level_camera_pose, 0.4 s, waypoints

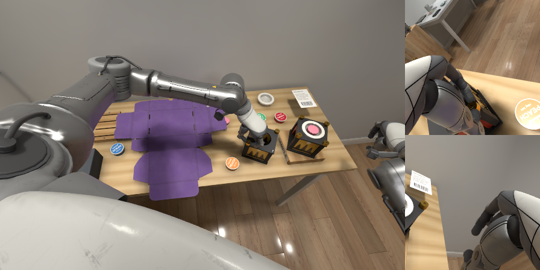R 536 517 316, 17 95 26, 38 -31 87, 14, tips 16 29 122, 18 72 124, 7 47 80, -11 43 71. L 171 605 372, -1 100 2, -85 -1 53, 3, tips 18 -37 122, 19 -66 123, 7 -48 69, -11 -45 61. Base. Head 24 56. Camera 1510, 0 83 56, 100 0 0
R634629329517595526538469587014t500500500i500500500m500500500r500500500 L543651343499600502415499553003t500500500i500500500m500500500r500500500 B500500500 E500500

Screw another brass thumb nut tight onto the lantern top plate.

L543651343500600500486500599000t501489496i501510496m500500499r500499499 E499500
